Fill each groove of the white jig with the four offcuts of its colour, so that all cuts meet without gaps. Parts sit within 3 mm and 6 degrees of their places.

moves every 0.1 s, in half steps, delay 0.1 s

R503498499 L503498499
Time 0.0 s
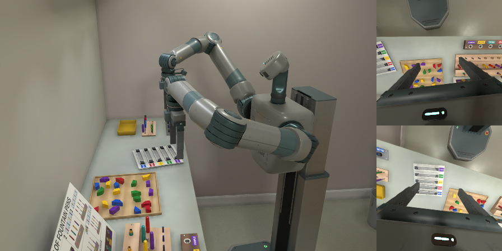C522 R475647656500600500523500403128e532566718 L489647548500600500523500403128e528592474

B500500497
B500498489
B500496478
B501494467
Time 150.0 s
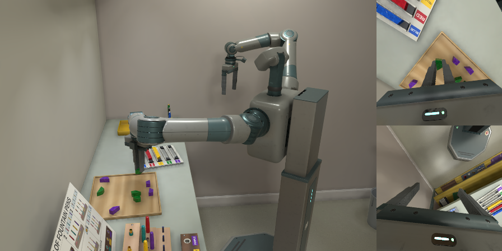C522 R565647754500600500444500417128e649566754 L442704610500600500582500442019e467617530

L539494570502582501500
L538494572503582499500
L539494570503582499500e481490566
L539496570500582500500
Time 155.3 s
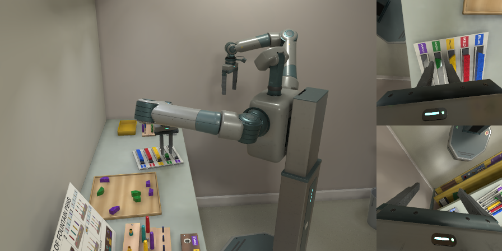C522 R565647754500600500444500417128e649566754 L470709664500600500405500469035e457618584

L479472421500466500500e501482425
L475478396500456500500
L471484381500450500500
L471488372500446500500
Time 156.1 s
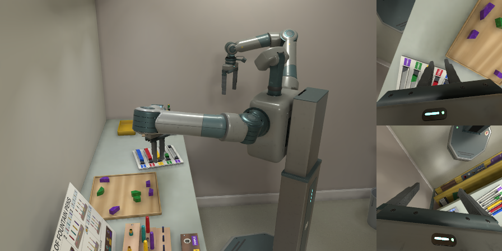C522 R565647754500600500444500417128e649566754 L461703629500600500434500425035e460615549

L469496369500444500500e546520375
L470496370500444500500e551526378
L470496370498444499500e555526389
L470498370498444499500
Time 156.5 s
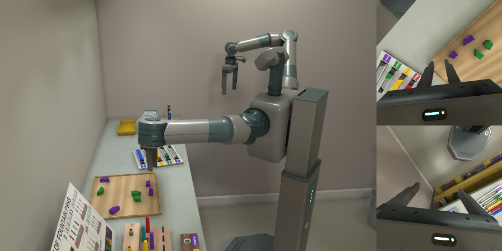C522 R565647754500600500444500417128e649566754 L456703607500600501462501408035e468618527

L470498371498444499500
L470498371498444499500
L469500369497444501500
L471502377499446502500
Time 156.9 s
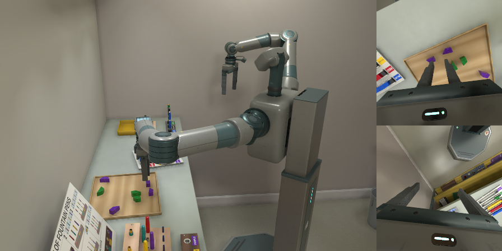C522 R565647754500600500444500417128e649566754 L451703588500600501490501400035e479624508

L475506392499452502500
L482510415499462502500
L487518440498474499500
L493520463498484499500
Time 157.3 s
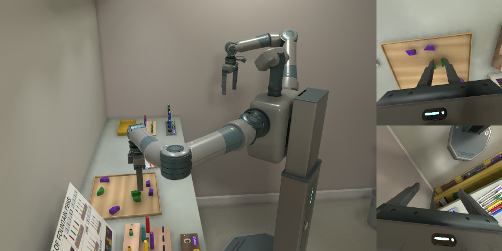C522 R565647754500600500444500417128e649566754 L446704568500600501521501402035e490631496

L497520483
L501514494
hold
hold
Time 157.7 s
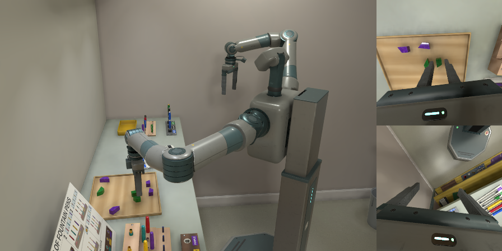C522 R565647754500600500444500417128e649566754 L446708565501600500526500403035e492633494

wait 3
L502498501
L504498502
hold
hold
L502498501
hold
hold
L500512500
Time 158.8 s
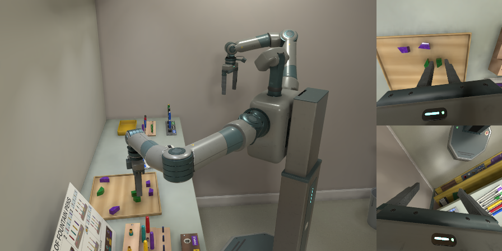C522 R565647754500600500444500417128e649566754 L446708565500600500526500403035e492633494

L499526502
L499538502
L500538500
L500526500
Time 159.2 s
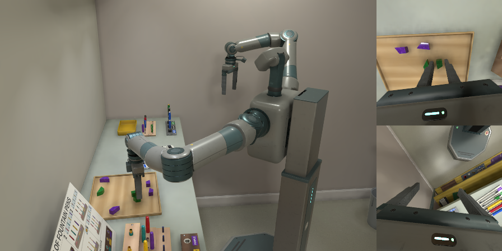C522 R565647754500600500444500417128e649566754 L445713565500600500526500403035e491633495

L503514499
hold
L503500499
hold
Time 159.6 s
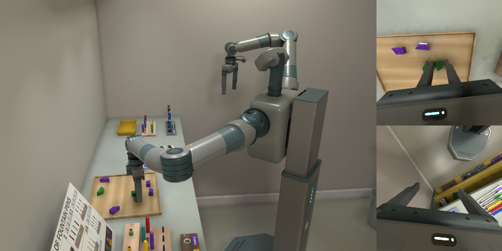C522 R565647754500600500444500417128e649566754 L445715565500600500526500403035e491634495

L502498501500500500465
L502498501
hold
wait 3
L503488499
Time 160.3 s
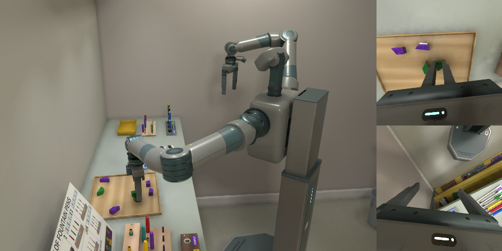C522 R565647754500600500444500417128e649566754 L445716565500600500526500403019e491634495

L503474499
L503458499
L503448504
L506452521500492500500e490484511
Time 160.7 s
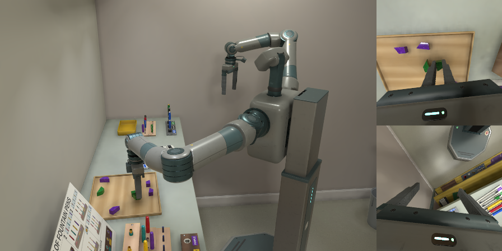C522 R565647754500600500444500417128e649566754 L445711565500600500526500403019e491633494

L510464543500482500500e478474523
L516474572499470502500
L523480598500458500500
L528484621500450500500
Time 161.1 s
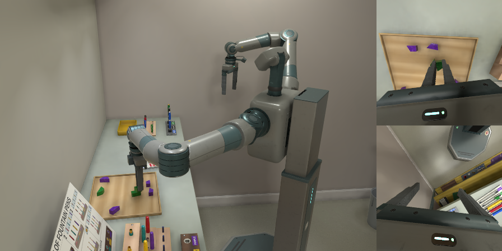C522 R565647754500600500444500417128e649566754 L446706571500600500534500406019e488630497

L530488633500444500500
L532492638502442501500e425454608
L531492640502440501500e428454620
L533492641503440499500e433460623
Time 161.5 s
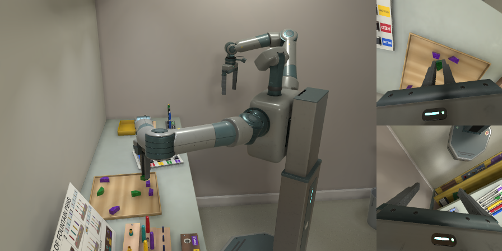C522 R565647754500600500444500417128e649566754 L451704595500600499564500423019e476623513

L531494640503440499500e438464635
L531494642503440499500
L531496642502440501500
L531494642502440501500
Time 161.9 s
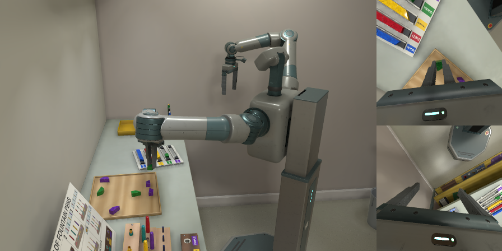C522 R565647754500600500444500417128e649566754 L456703619500600499587499450019e465616534

L531494640502440501500e469478645
L531494640502440501500e477482647
L531496640502440501500e486482647
L531498640502438501500
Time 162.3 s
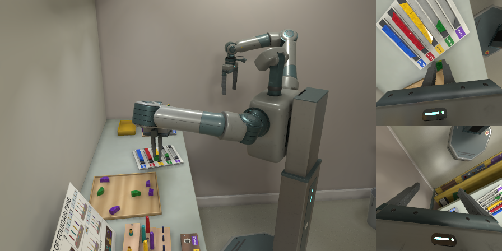C522 R565647754500600500444500417128e649566754 L461702643500600499599500483019e459612559

L530500638502440501500
L529500623502446501500
L524502605502456501500
L518506576502466501500
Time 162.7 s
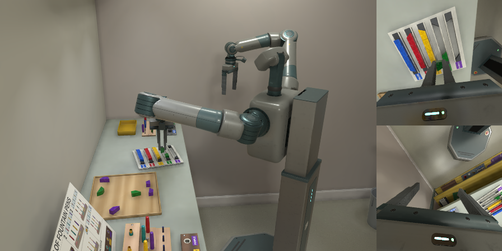C522 R565647755500600500444500417128e649566754 L465703666500600499599500517019e459611583

L511512550502478501500
L506514525502488501500
L502514510
L502510501
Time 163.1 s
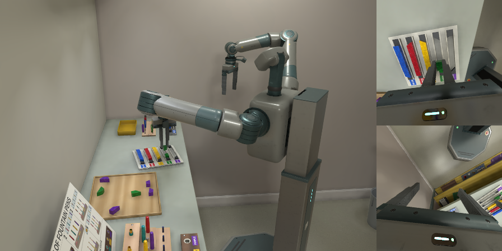C522 R565647755500600500444500417128e649566754 L467705675500600499596500529019e460612594

hold
hold
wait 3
L498498495
hold
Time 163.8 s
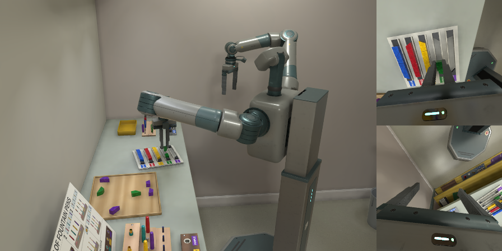C522 R565647754500600500444500417128e649566754 L467706675500600500596500530019e460613594

hold
L500500496
hold
hold
L503504499498498499500
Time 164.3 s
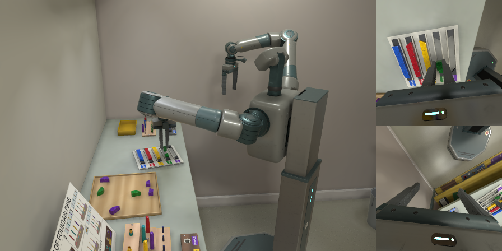C522 R565647754500600500444500417128e649566754 L467706674500600500596500530019e460613594

L504510500
L504518500e501508516
L503524499498500499500
L502524496
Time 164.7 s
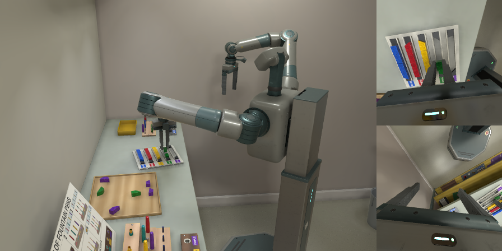C522 R565647754500600500444500417128e649566754 L467708675500600499595500530019e460614595

L500524496
L501518494
L502514492
hold
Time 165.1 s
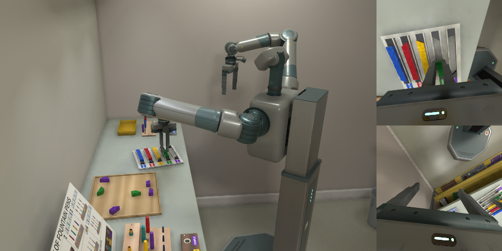C522 R565647754500600500444500417128e649566754 L467712674501600498595500530019e459615596

hold
hold
hold
L499498497500500500517
hold
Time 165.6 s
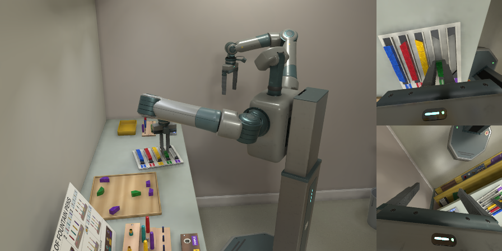C522 R565647754500600500444500417128e649566754 L468713674501600498595500530019e459616595

hold
hold
L501488498
L501470498
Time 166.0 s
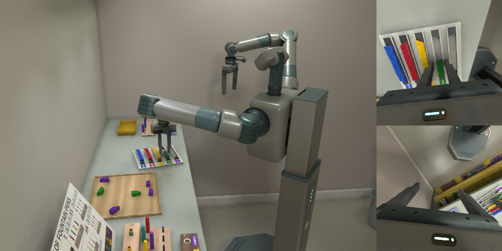C522 R565647754500600500444500417128e649566754 L468713674501600498595500530036e459616595

L499456488502504501500
L494456472502512501500
L486464446500522500500
L479472421500534500500
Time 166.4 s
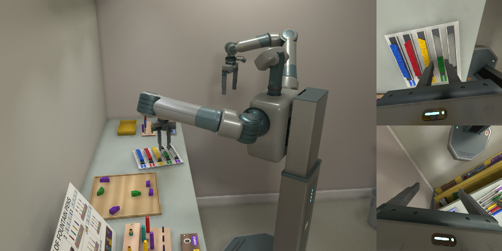C522 R565647755500600500444500417128e649566754 L467707671500600499596500526036e459613593

L472480399500542500500e492492398
L468486384501550498500e495496384
L465488376501552498500
L465492371500554500500
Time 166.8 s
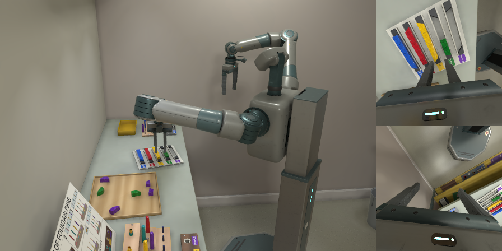C522 R565647754500600500444500417128e649566754 L462704655500600499600500502036e458611577

L464494369500554500500
L464496369500556500500
L463496371498556499500e523518376
L465496371498556499500e530516381
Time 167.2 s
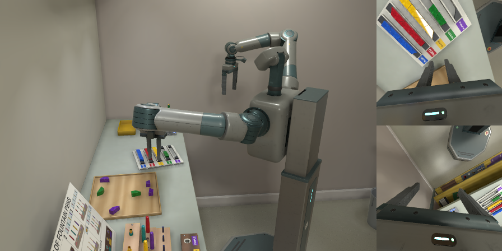C522 R565647754500600500444500417128e649566754 L456703633500600500595500470036e460614554

L465498371498556499500e535518383
L465496371500556500500e541522384
L465498371500556500500e546526389
L465498371500556500500e549528395
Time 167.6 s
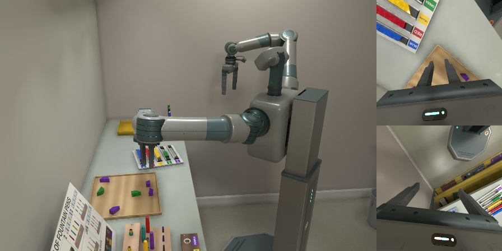C522 R565647754500600500444500417128e649566754 L450702612500600500581500441036e466617533

L464500373500556500500e553530401
L464500373499556502500e555532407
L468504379499552502500e554530417
L472506393499546502500
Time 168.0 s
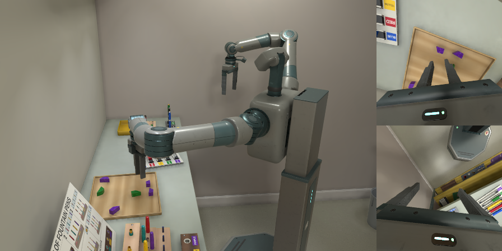C522 R565647754500600500444500417128e649566754 L443703590500600501557500418036e475622514

L477512415498536499500
L483518440497526501500
L491520464497516501500
L497520483
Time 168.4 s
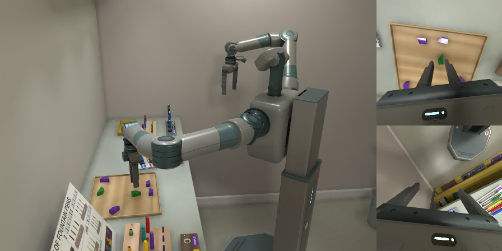C522 R565647754500600500444500417128e649566754 L439705576500600500539500408036e482627504

L501514494
hold
hold
hold
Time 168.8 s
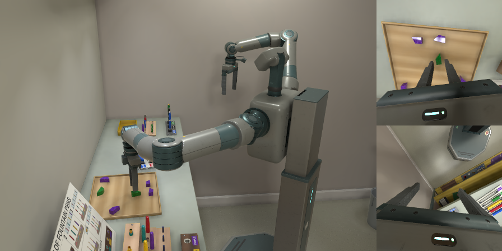C522 R565647754500600500444500417128e649566754 L439708575500600500538500407036e483628503

hold
hold
hold
L503498504
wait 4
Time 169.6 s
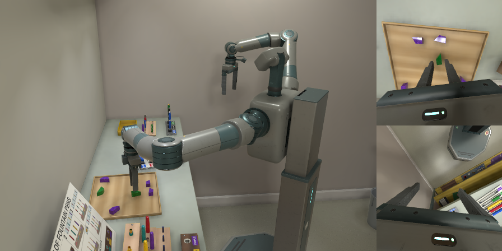C522 R565647754500600500444500417128e649566754 L439708575500600500538500407036e483628504

L502512501
L502526501
L500536500
L501536498
L503528499
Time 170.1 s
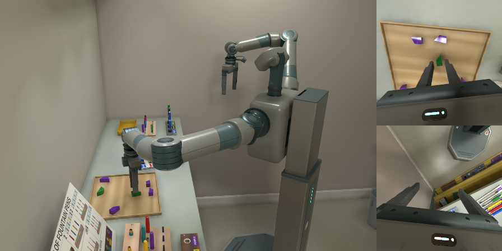C522 R565647754500600500444500417128e649566754 L439711576500600500538500407036e482628504

L503516499
hold
hold
hold
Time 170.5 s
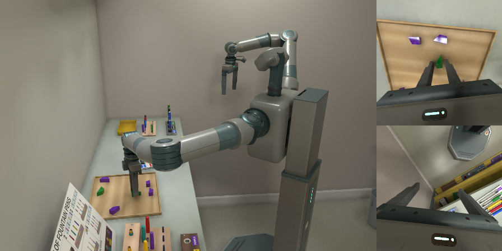C522 R565647754500600500444500417128e649566754 L439715575500600500538500407036e482629505

L503498499500500500464
hold
hold
hold
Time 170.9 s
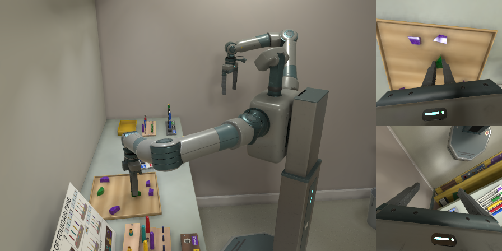C522 R565647754500600500444500417128e649566754 L439715575500600500538500407019e482629504

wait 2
L502488501
L502474501
L502458501
L503448504
L509452518500492500500
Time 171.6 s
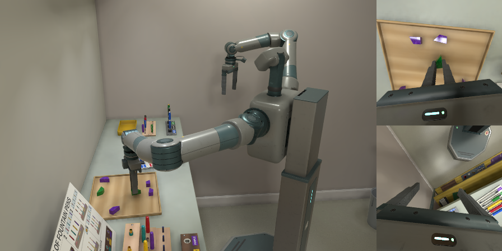C522 R565647754500600500444500417128e649566754 L439712575500600500538500407019e482629504

L512462539500484500500
L519474570500472500500e465474545
L525482595500462500500e452468566
L532486616500454500500e444464582
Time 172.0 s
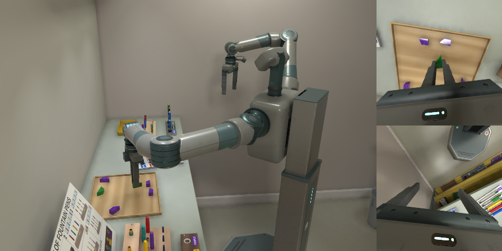C522 R565647754500600500444500417128e649566754 L440706581500600500545500411019e480626507

L536490627502448501500e443466594
L538488632502446501500e443462608
L537490634503446499500
L539492635503444499500
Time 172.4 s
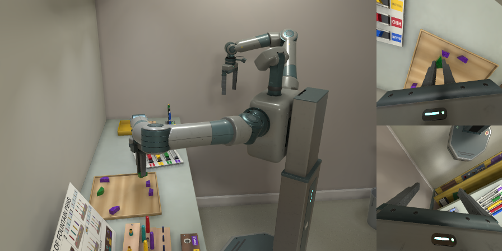C522 R565647754500600500444500417128e649566754 L445704601500600499568500427019e470620522

L539494635503444499500
L537496634502444501500e460476627
L537496634500444500500e466474633
L537494634502444501500
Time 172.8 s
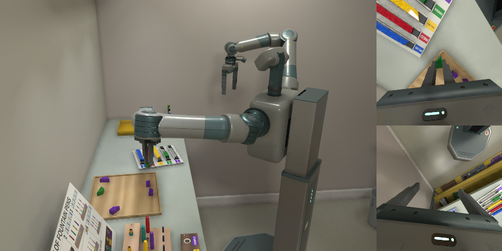C522 R565647754500600500444500417128e649566754 L451703624500600500588500453019e462615542

L537494634502444501500
L537496634502446501500
L537496634502446501500e494490640
L537496634502444501500e502490641
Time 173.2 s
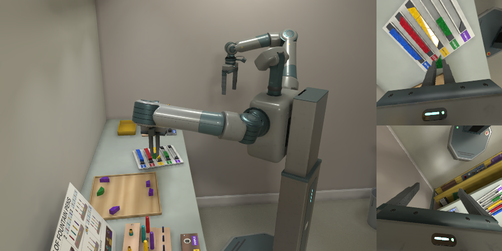C522 R565647754500600500444500417128e649566754 L456703644500600499598500479019e458612565

L536498631502446501500e509492636
L534500617502450501500
L529504599502458501500
L520506572503470499500
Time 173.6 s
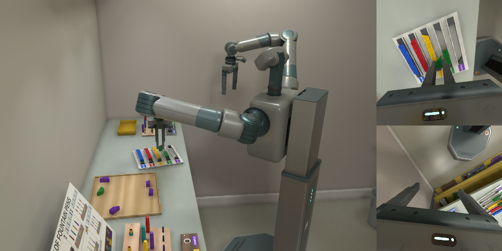C522 R565647754500600500444500417128e649566754 L463703669500600499599500515019e459610588

L514510549503480499500
L506514523
L505516509500494500500
hold
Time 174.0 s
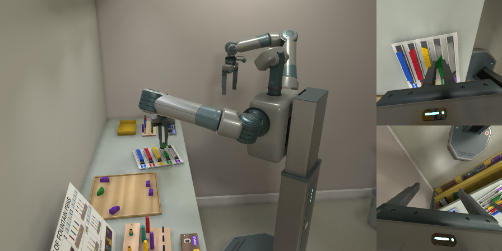C522 R565647755500600500444500417128e649566754 L466704680500600500596500529019e461612598

hold
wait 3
L500498496
L498498495
hold
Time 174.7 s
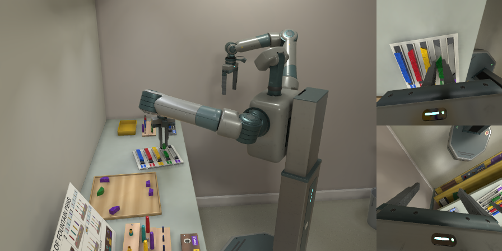C522 R565647754500600500444500417128e649566754 L466706680500600500595500530019e461613599

L500498496
hold
hold
L502508496
L503516495
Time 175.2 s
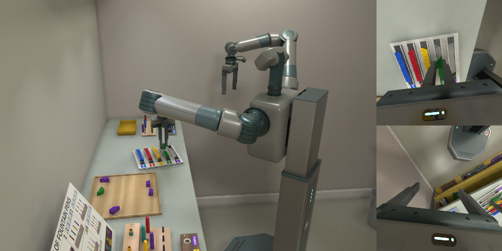C522 R565647754500600500444500417128e649566754 L466706680500600500595500530019e461613599

L503526495
L502528496502500501500
L502528496
L503524495
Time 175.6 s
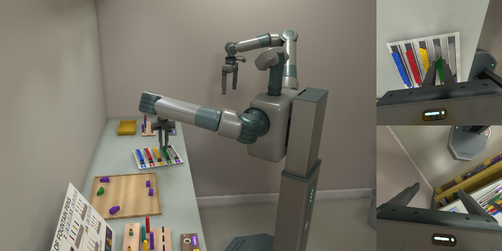C522 R565647754500600500444500417128e649566754 L466710679500600500595500530019e460615599

L501518494
L501512494
hold
L500502496
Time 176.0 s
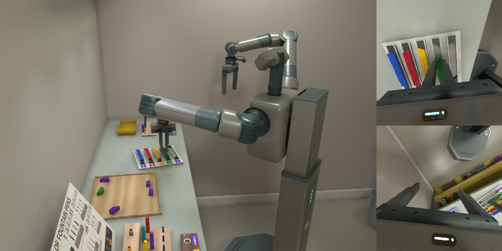C522 R565647754500600500444500417128e649566754 L466713679500600500595500530019e460617599

L500500496
hold
hold
L500498496500500500517
hold
